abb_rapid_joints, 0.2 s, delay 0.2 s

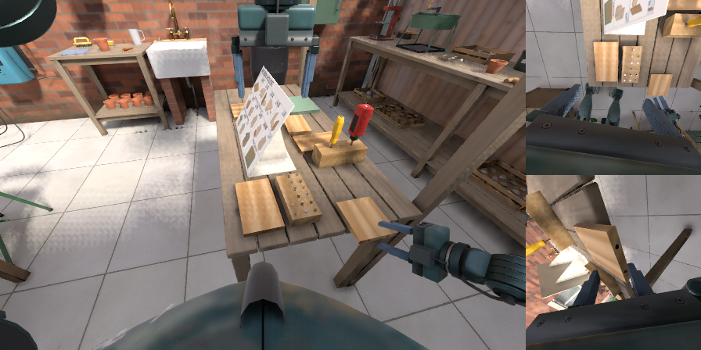R joints 78 100 -122 125 -143 -2 -46, 359 -320 40, 67 47 -57, -63 -4 -78, 50. L joints 125 1 -104 59 -53 98 -124, 485 -20 368, 0 0 -100, 0 -100 0, 110. Torso joints 350. Base. Head 0 44. Camera 111 0 502, 72 0 -69, 0 -100 0
T_ROB_R: MoveAbsJ [77.9,99.7,-122.3,125.4,-142.7,-1.6,-46.2], vmax, fine, tool0;
T_ROB_R: g_MoveTo 49.9;
T_ROB_L: MoveAbsJ [125.4,1.1,-104.0,58.7,-53.2,98.2,-124.2], vmax, fine, tool0;
T_ROB_L: g_MoveTo 110.0;
Set_torso [350.0];
Set_base [0.0,0.0,0.0];
Set_head [0.0,44.0];

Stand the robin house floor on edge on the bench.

T_ROB_R: MoveAbsJ [95.5,102.4,-141.0,124.2,-142.2,-4.7,-53.5], vmax, fine, tool0;
Set_base [0.0,-0.1,0.0];
